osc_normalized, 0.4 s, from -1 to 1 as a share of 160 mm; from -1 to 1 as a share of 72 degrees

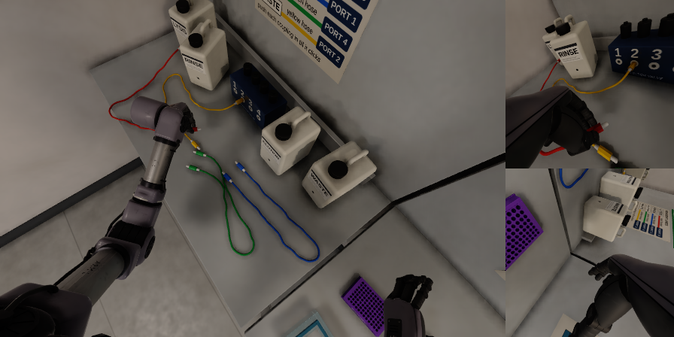R 238 -370 1029, 42 -85 -33, 88 47 -9, 96, tips 15 -12 123, 26 105 124, 5 106 125, -16 106 122, -40 102 103. L 558 354 927, -4 -25 -97, -90 -41 14, 8, tips 15 -35 123, 21 -57 125, 5 -58 125, -12 -43 56, -28 -40 51. Base. Head 18 68. Camera 214 18 1615, 36 12 -93, 31 -95 0

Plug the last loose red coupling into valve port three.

[0.000, 0.000, 0.000, 0.000, 0.000, 0.000, -1.00, 0.000, 0.000, 0.000, 0.000, 0.000, 0.000, 0.000, 0.000, 0.000, 0.000, 0.000, 0.000, 0.000, 0.000, 0.000, 0.190, -0.263, -0.006, -0.011, 0.041, 0.178, 1.00, 0.000, 0.000, 0.000, 0.000, 0.000, 0.000, 0.000, 0.000, 0.000, 0.000, 0.000, 0.000, 0.000, 0.000, 0.000, -0.001, -0.001, 0.000, 0.000, 0.000]
